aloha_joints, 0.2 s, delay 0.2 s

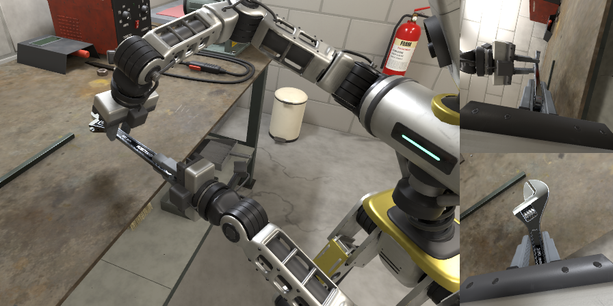R joints 120 41 -121 81 -95 88 100, 554 -352 124, 20 -44 -88, -91 -42 0, 24. L joints 48 0 -59 86 -140 19 -88, 495 -228 113, 43 -90 1, 1 -1 -100, 11. Torso joints 367. Camera 592 266 502, -36 -73 -59, -91 40 7
[0.836, 0.000, -1.032, 1.502, -2.440, 0.326, -1.537, 0.10, 2.093, 0.710, -2.112, 1.420, -1.654, 1.543, 1.750, 0.22, 0.367]

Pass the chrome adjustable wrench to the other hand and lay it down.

[0.848, 0.011, -1.050, 1.492, -2.415, 0.311, -1.542, 0.00, 2.111, 0.707, -2.103, 1.420, -1.644, 1.562, 1.746, 0.54, 0.368]
